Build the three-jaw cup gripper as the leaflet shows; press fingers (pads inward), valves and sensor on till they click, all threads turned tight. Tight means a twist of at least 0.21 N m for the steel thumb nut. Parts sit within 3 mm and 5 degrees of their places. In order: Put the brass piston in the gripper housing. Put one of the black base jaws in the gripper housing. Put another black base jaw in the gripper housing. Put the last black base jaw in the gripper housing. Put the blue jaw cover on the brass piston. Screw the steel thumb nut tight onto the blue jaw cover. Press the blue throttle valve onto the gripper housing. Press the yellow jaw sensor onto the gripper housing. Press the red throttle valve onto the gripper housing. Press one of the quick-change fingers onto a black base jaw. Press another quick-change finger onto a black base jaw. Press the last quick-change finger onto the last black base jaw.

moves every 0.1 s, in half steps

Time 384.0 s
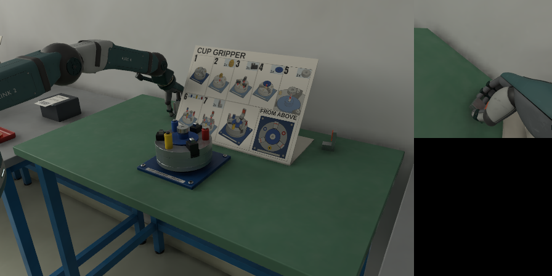C526 R467619561494600504559500581022t516528624i524565626m506563625e412548459

R498500500499492496500
hold
R500500500500500500500
hold
hold
Rt500504499i500498499
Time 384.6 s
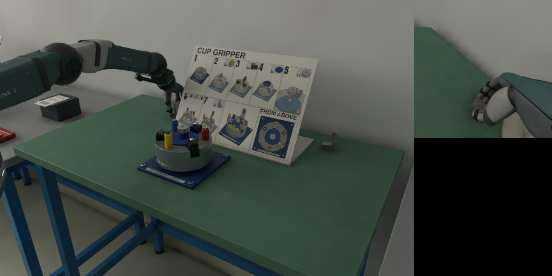C526 R467619561495600503557500582022t516527624i524565626m506563625e412548459

R500496500t501512497i499494498m500495498
R500484500t502521494i499490497m500491496
R499466494t502525492i498488496m499488495
R495448469
R488436439500502500500i498487496m499487495
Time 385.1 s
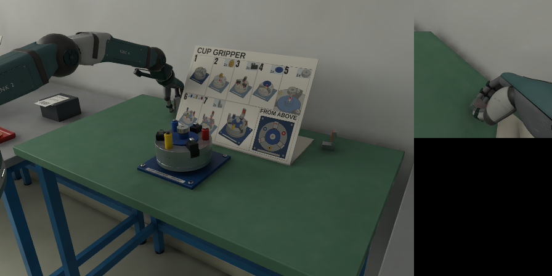C526 R467614559495600503557500582019t515530624i524564625m506563625e412539457

R481432406500506502500
R477438383500508502500m500488495
R475448368498508502500
R478454365498508502500
R478460363498510502500
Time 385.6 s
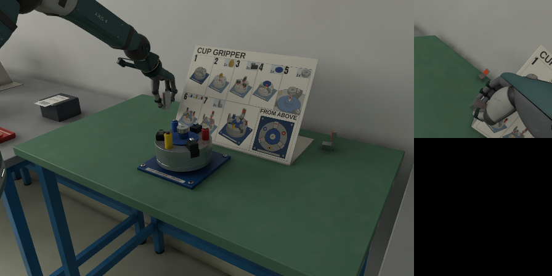C526 R461598529496600505563499578019t515530624i524564625m507563625e405503438

R480462363498512502500
R482464361497514504500
R484466360495514503500
R486468360496516501500
R487468358498516502500
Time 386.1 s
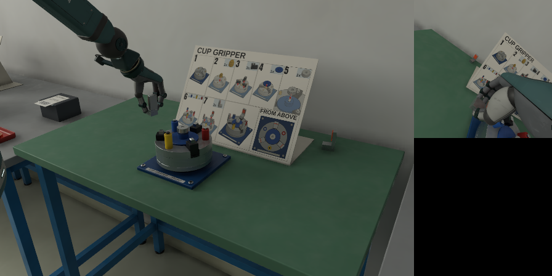C526 R455589493495600505572500570019t515530624i524564625m507563625e394483415

R489468358498520502500
R489468358498522502500t503524491
R491472369498522502500
R493476379498520502500
R498480402498518502500
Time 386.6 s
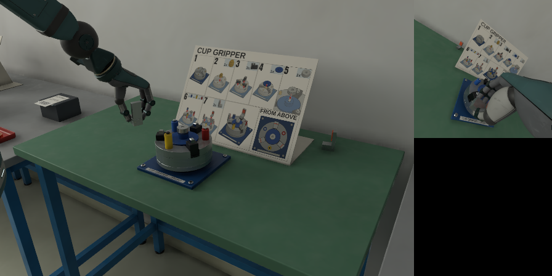C526 R451582459496600506583500555018t515530624i524564625m507563625e378475393

R500484427498514502500
R503490456498508502500
R504496476
hold
hold
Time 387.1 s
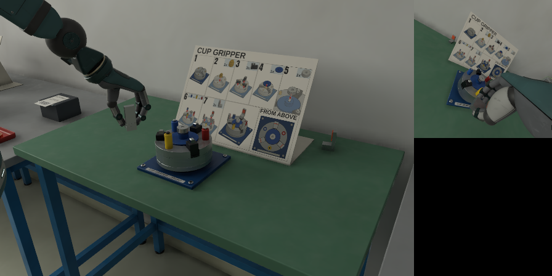C526 R451580448496600505587501549018t515530624i524564625m507563625e372475388

R502498498500500500500
hold
hold
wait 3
B508500500
B522500500
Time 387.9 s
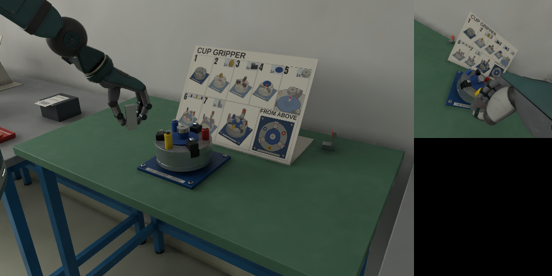C526 R452579448496600505587501549018t515530624i524564625m507563625e373475388

R506502501 B537500500
B549500500
B556500500
B556500500
B551500499
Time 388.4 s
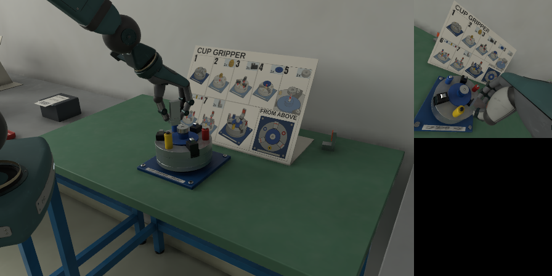C526 R479580455496600505587501549018t515530624i524564625m507563625e397475394

B541500499
B526500500
hold
Rt504524491i498488496
hold
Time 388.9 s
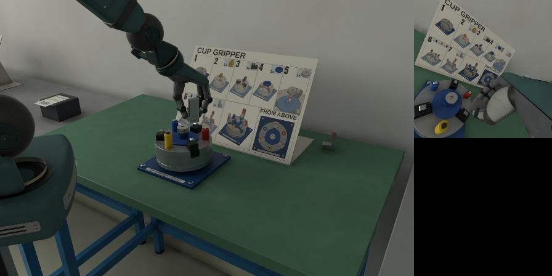C526 R488579457496600505587501549018t516530624i524564625m507563625e409475397

hold
hold
hold
R498512500
R500526500500498500500
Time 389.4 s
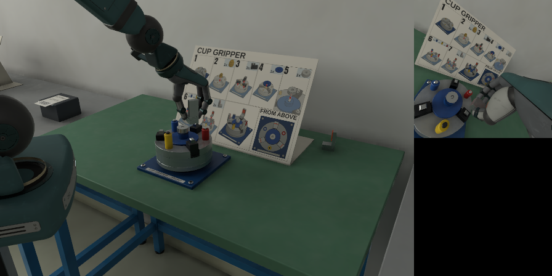C526 R488581457496600505587501549018t516530624i523564625m507563625e409475397

R500540500498498500500
R500546498498498498500
R500538498498498498500
R498526498
R498514500
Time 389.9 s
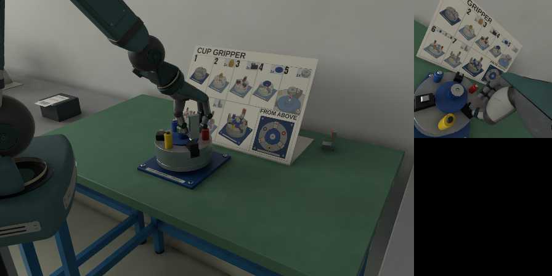C526 R488591457496600504586501551018t516530624i523564625m507563625e415475402

hold
hold
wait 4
R500500500500498500500
R500504500498498500500
R500506500498498500500t502524491
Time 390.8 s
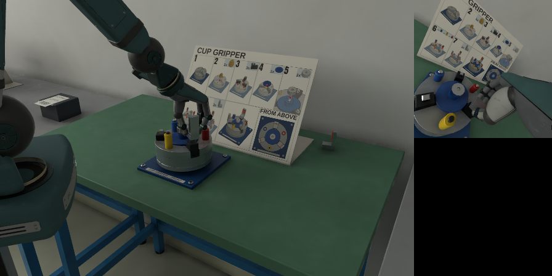C526 R488591457496600503586501552018t516530624i523564625m507563625e416475402

R500508500
R500510498
R500510498
R500510500
R500510500
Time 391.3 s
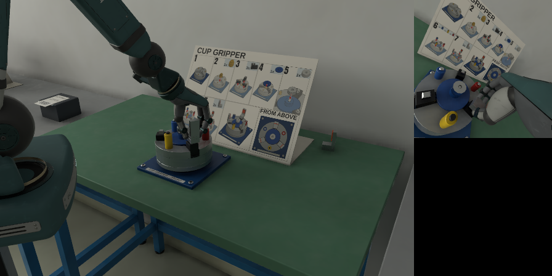C526 R488594457496600503585501552018t516530624i523564625m507563625e418476403

R500508500
hold
hold
hold
R500502498t503531486i498484494m499484492
R500506498t503533485i498483494m499483492
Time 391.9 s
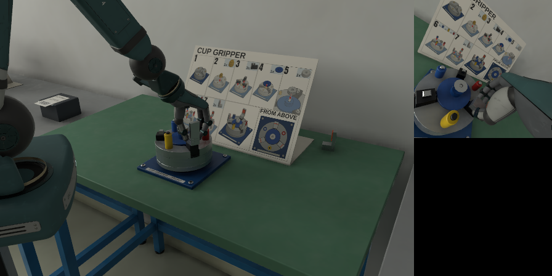C526 R488595457497600503585501552018t516530624i524564625m507562625e419476404

R500510500t503535485i498482494m498482492
R500514498
R500520498
R500526498
hold
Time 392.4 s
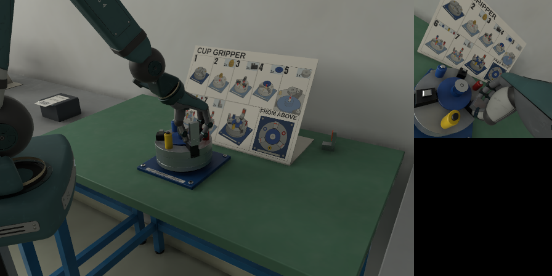C526 R488596457497600503585500552018t516529624i524563625m504561624e420476405

hold
R499510496
R498500498
R498494498
R500490498
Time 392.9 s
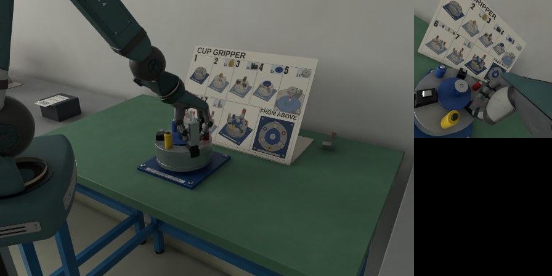C526 R488595457497600503585501552018t516530624i524563625m504562625e419476404

R500490498
hold
hold
R500494498t501519494i498491497m501491496
R500496498t500499500i500499500m500499500
Rt500498500i500502500m500502500
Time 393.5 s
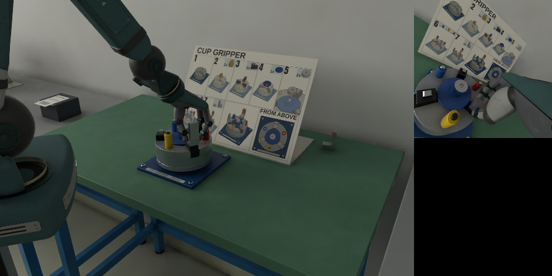C526 R488595457497600503585501552021t516528625i524564626m504562626e419476404

Rt500497500i500504500m499504500
Rt500492499i500510499m500510499
Rt499491500i500509500m501509500
Rt499495500i500504500m502506500
R500498500t499499500
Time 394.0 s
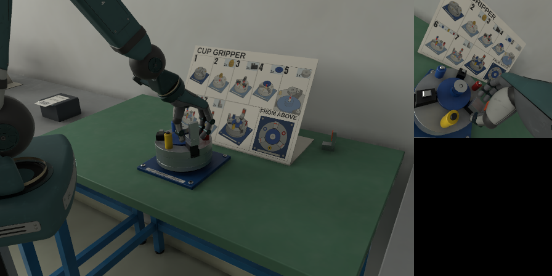C526 R488595457497600503585501552039t516520624i524573625m505572625e419476404

R500486500
R500470500t500501500m501500500
R500448500t500501500
R504434499500502500500t500505500i500495500m500495500
R525442494506512501500t500505500m500495500
